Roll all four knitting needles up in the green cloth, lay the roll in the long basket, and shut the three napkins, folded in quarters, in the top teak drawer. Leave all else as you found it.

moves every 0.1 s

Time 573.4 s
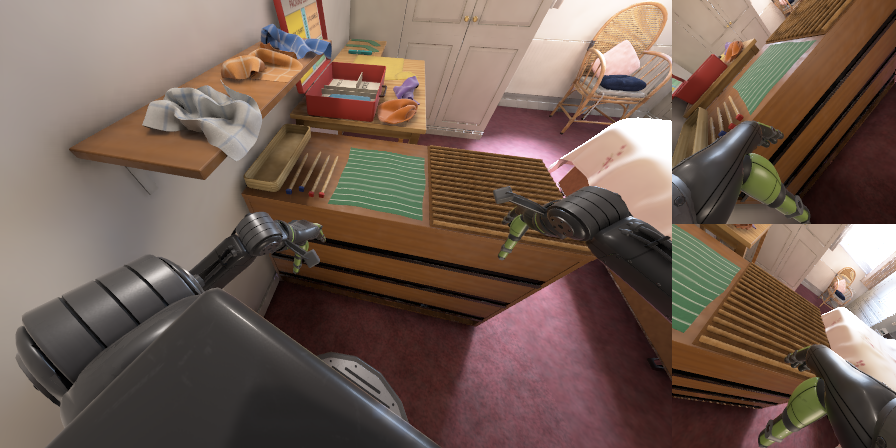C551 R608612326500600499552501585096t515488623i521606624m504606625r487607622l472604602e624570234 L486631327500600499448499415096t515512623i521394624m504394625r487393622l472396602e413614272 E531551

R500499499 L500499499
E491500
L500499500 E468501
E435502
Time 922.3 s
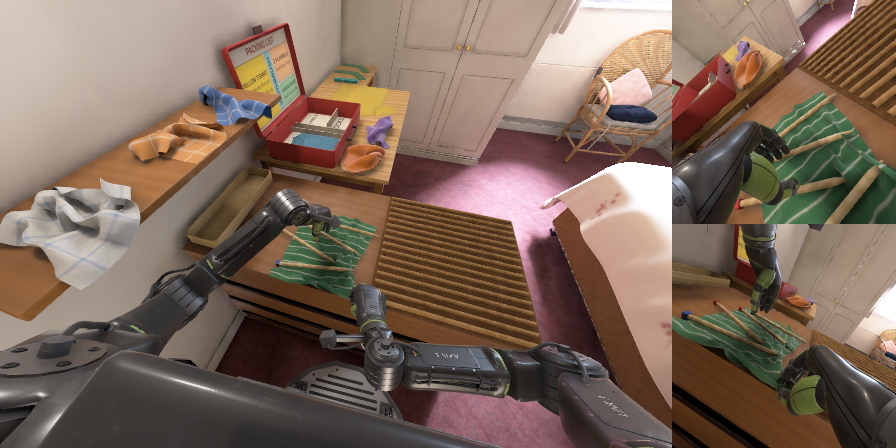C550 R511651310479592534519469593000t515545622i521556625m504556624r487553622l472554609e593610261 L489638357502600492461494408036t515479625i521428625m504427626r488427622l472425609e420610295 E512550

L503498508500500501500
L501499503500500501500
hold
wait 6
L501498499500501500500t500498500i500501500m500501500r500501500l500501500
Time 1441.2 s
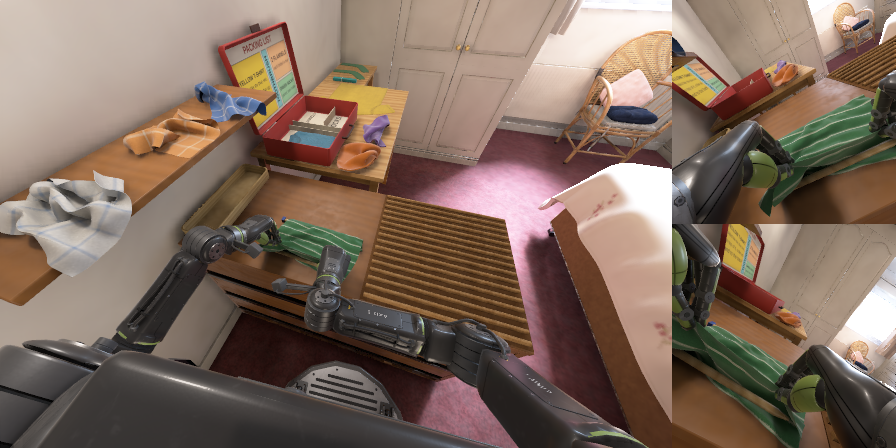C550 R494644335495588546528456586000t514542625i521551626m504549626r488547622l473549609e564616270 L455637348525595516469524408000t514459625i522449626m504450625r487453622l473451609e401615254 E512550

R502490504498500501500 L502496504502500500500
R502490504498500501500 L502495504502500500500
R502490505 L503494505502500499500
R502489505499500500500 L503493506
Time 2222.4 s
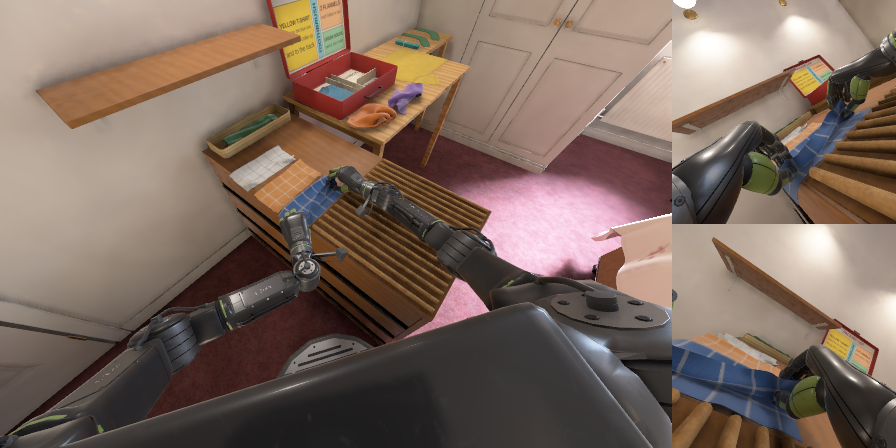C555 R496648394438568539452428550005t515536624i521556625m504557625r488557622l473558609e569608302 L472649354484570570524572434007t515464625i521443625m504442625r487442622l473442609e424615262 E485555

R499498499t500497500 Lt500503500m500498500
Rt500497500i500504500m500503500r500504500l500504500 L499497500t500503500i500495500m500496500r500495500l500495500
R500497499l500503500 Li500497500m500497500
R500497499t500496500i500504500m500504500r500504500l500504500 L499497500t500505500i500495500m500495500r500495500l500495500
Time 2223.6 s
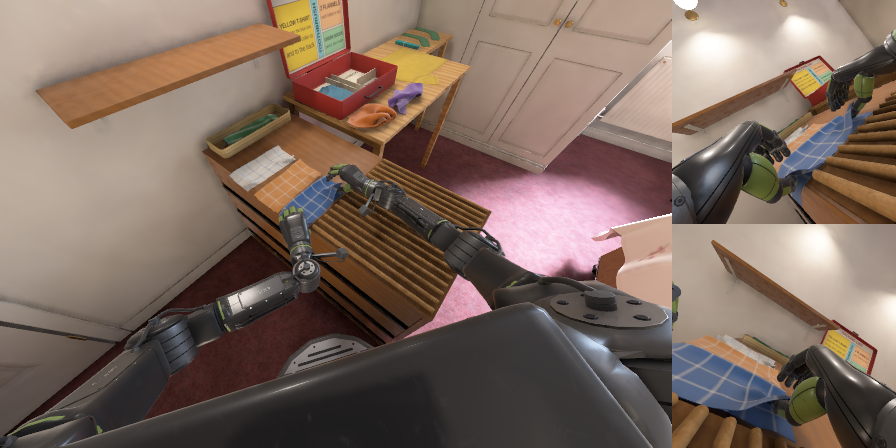C555 R498646393438568539452428550022t514528624i521566625m504566625r487566622l473568609e572607302 L472647353484570570524572434027t514474624i521432625m504432625r487432622l472429609e423615261 E485555

R510495491 L503498488r500499500l500499500
R511495490 L503497486t501501500i500499500m500499500r500499500
R511495489 L503497486
R511493490t500499500i500501500m500501500r500502500l500501500 L503497486t500501500
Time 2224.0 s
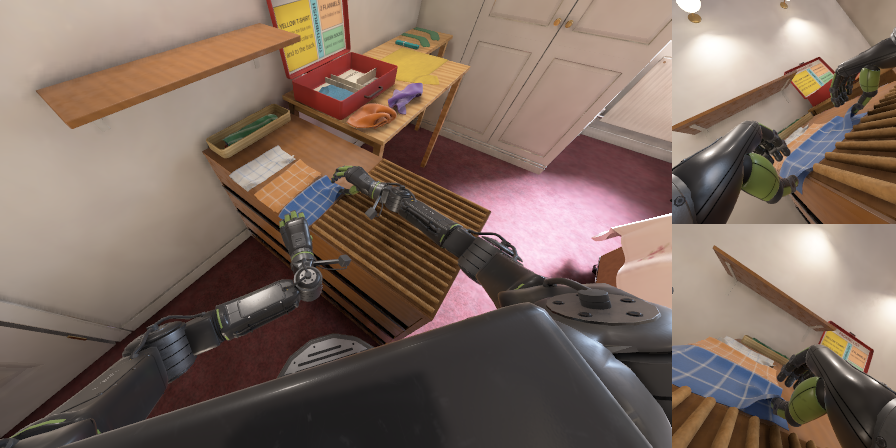C555 R503644389438568539452428550024t515528624i521566625m504566625r487566622l473569609e579607298 L474646347484570570524572434029t515475624i521431625m504431625r487430622l473429609e422617258 E485555

R511492488 L503494486
R512491486t500498500i500502500m500502500r500502500l500502500 L503491485e497500497
R513490485 L504488485
R512488485t500498500i500502500m500502500r500502500l500502500 L504486485
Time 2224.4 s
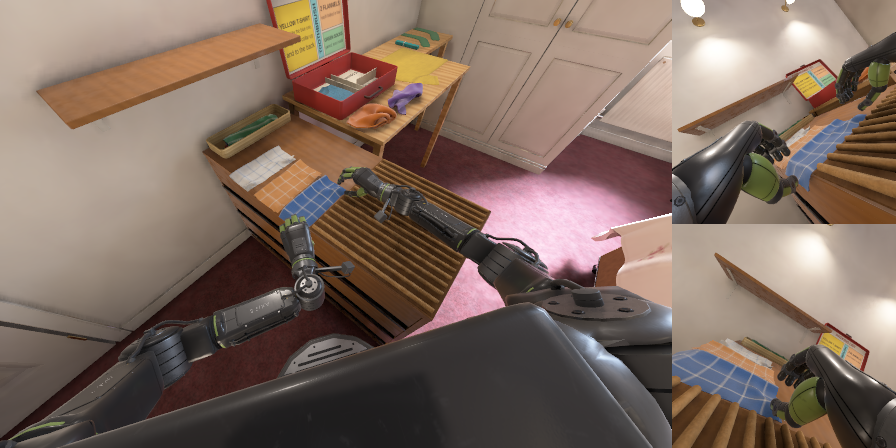C555 R509640384438568539452428550027t515526624i521568625m504568625r487569622l473570609e588606294 L476642341484569570524572434029t515475624i521431625m504431625r487430622l473429609e421617256 E485555

R510489486r500501500 L503487486
R508491489 L502489489
R504495494
R501498497
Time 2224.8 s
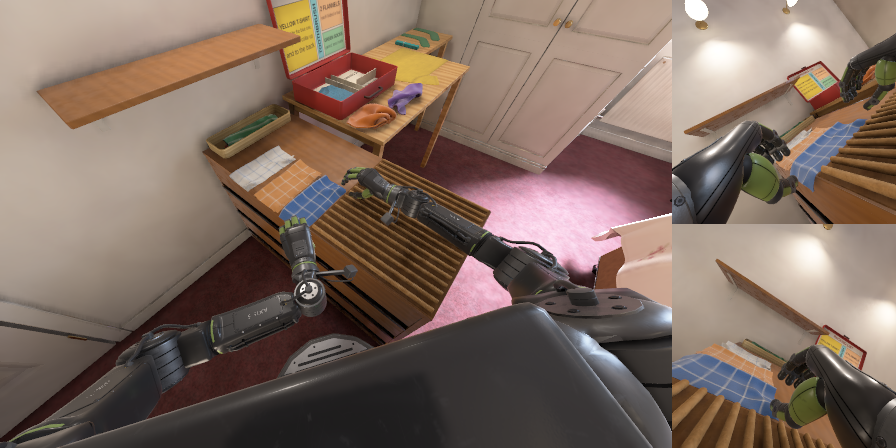C555 R511638380438568539452428550029t515525624i521569625m504569625r487570622l473571609e593604291 L477639338484569570524572434029t515475624i521431625m504431625r487430622l473429609e420618255 E485555

L499499499
hold
hold
B500504497
B501510491
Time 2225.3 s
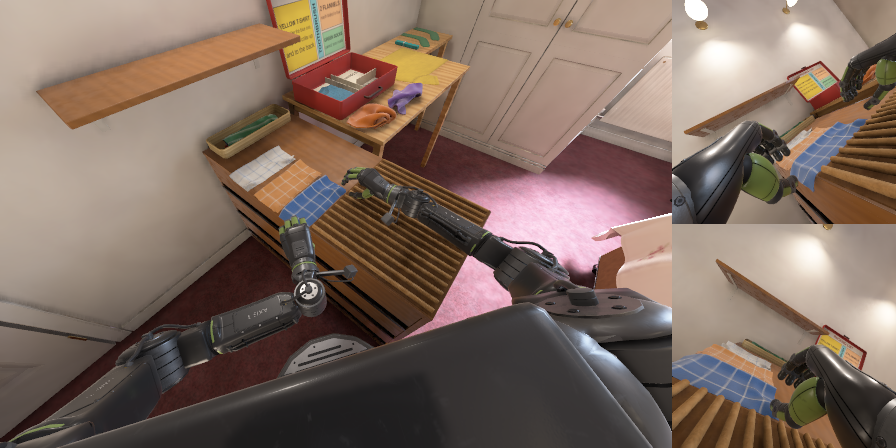C555 R512638380438568539452428550029t515525624i521569625m504569625r487570622l473571609e593604290 L477638337484570570524572434029t515475624i521431625m504431625r487430622l473429609e420618255 E485555

L498499499 B501517485
B502524479
B503531473
B503537467
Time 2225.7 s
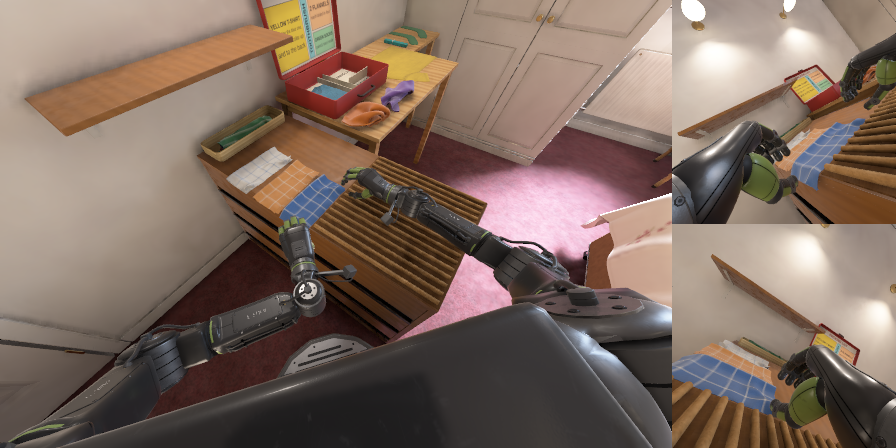C555 R511635384438568539452428550029t515525624i521569625m504569625r487570622l473571609e591601293 L476636342484569570524572434029t515475624i521431625m504431625r487430622l473429609e417615259 E485555

B504543463
B505548458
B505554453
B506558449
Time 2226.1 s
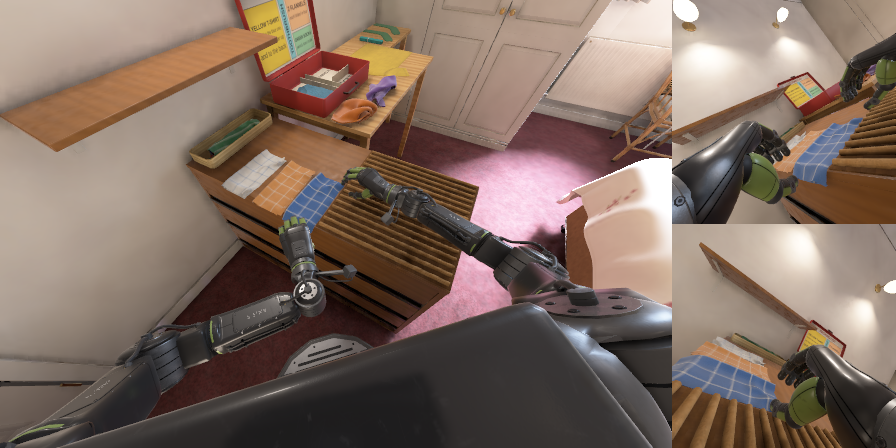C555 R514634377439568540453428551029t515525624i521569625m504569625r487570622l473571609e594600286 L478635335485570570523572434029t515475624i521431625m504431625r487430622l473429609e420614253 E485555

B507562446
B507565443
B507568440
B508570438
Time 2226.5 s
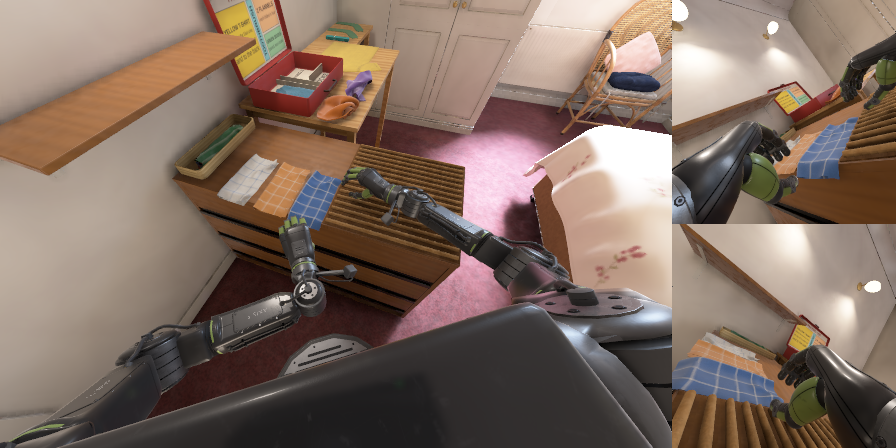C555 R511636381439568540453428551029t515525624i521569625m504569625r487570622l473571609e592602290 L475637339485569570523572434029t515475624i521431625m504431625r487430622l473429609e417616257 E485555

B509572437
B509571438
B508572437
B508570438
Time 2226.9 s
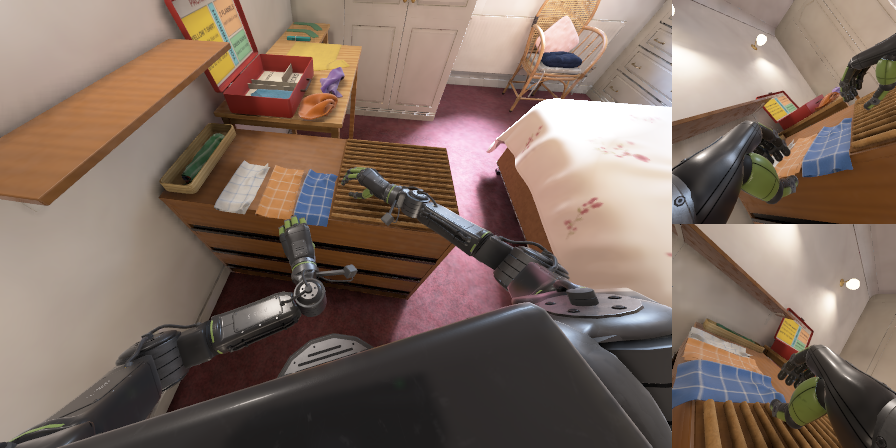C555 R507640381439568540453428551029t515525624i521569625m504569625r487570622l473571609e588607291 L471641339485569570523572434029t515475624i521431625m504431625r487430622l473429609e413621258 E485555

B508569439
B508566442
B507564444
B506560448
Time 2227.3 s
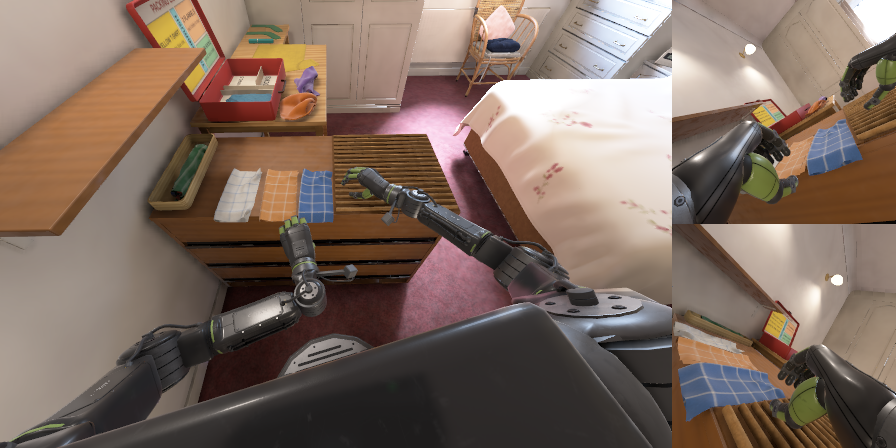C555 R510635384438568539452428550029t515525624i521569625m504569625r487570622l473571609e590601292 L475636341484569570524572435029t515475624i521431625m504431625r487430622l473429609e416615260 E485555

B506556451
B505551455
B504546459
B504540465
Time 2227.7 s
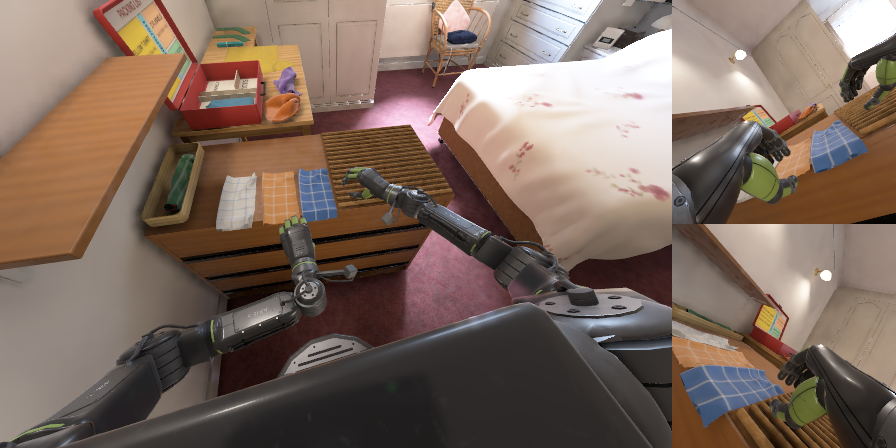C555 R513636382438568539452428550029t515525624i521569625m504569625r487570622l473571609e594603291 L478637340484570570524572434029t515475624i521431625m504431625r487430622l473429609e420616258 E485555

R501499500 B503534470
B502527476
B502520482
B501513488
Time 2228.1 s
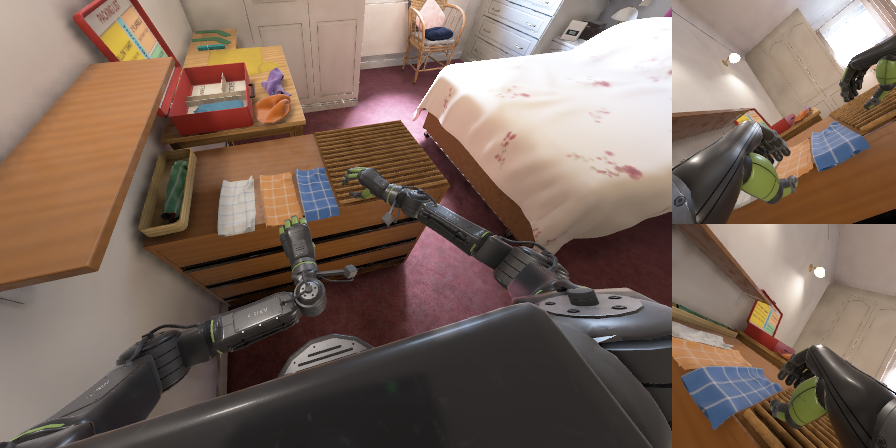C555 R508637379438568539452428550029t515525624i521569625m504569625r487570622l473571609e590604290 L473638337484569570524572434029t515475624i521431625m504431625r487430622l473429609e417618254 E485555

B500506495
hold
hold
hold
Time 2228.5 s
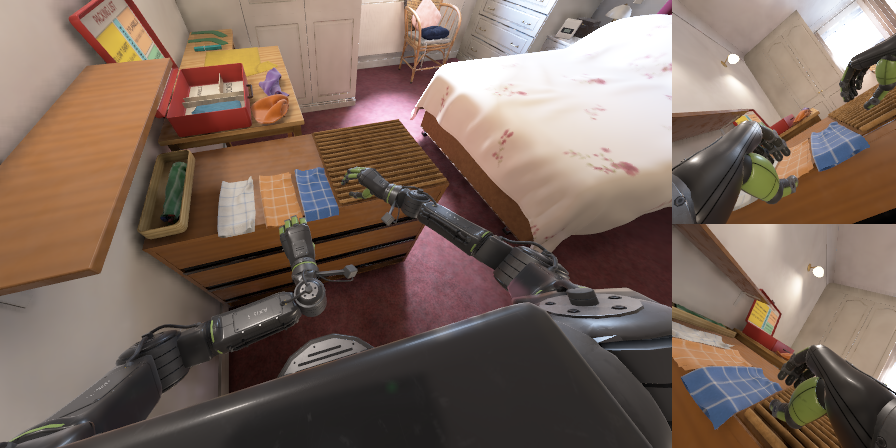C555 R513640382438568539452428550029t515525624i521569625m504569625r487570622l473571609e595607292 L478641339484569570524572434029t515475624i521431625m504431625r487430622l473429609e421621256 E485555

hold
hold
E505499
E522493
